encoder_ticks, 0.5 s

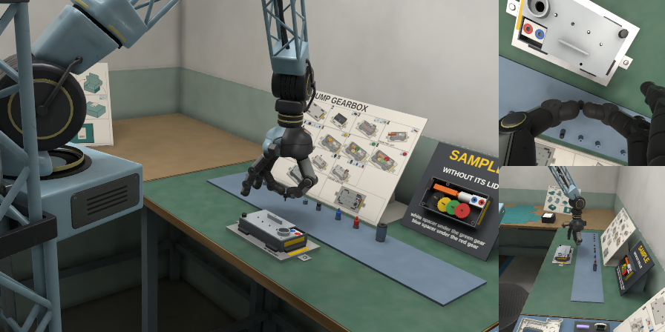R joints 29 41 22 113 -29 31 -81, 656 -119 81, 1 0 -100, -8 100 -1, 4, tips 0 -16 158, 30 95 176, 0 11 160, -30 95 176. Torso joints 539. Camera -466 -759 579, 79 53 -32, 57 -82 5
2379,2515,2303,3331,1714,2400,1125,4,0,-16,158,30,95,176,0,11,160,-30,95,176,539

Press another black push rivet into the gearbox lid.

2393,2494,2282,3413,1702,2339,1139,0,0,-9,155,30,96,176,0,2,155,-30,95,176,539
